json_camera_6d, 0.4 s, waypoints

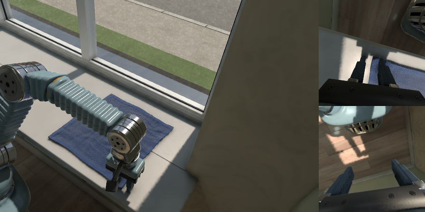R -391 245 412, -13 75 65, 64 -44 63, 94. L -105 231 678, -13 75 65, -89 -37 25, 32. Camera 1311, 13 -75 -65
{"right": {"position": [-0.391, 0.245, 0.412], "rotation": [-0.757, -0.496, 0.425, 0.640, -0.436, 0.632], "gripper": 0.094}, "left": {"position": [-0.105, 0.231, 0.678], "rotation": [-0.429, 0.546, -0.719, -0.893, -0.373, 0.250], "gripper": 0.032}}

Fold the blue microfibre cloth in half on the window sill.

{"right": {"position": [-0.391, 0.245, 0.412], "rotation": [-0.757, -0.495, 0.425, 0.640, -0.436, 0.632], "gripper": 0.094}, "left": {"position": [-0.110, 0.230, 0.681], "rotation": [-0.429, 0.543, -0.722, -0.894, -0.369, 0.254], "gripper": 0.018}}
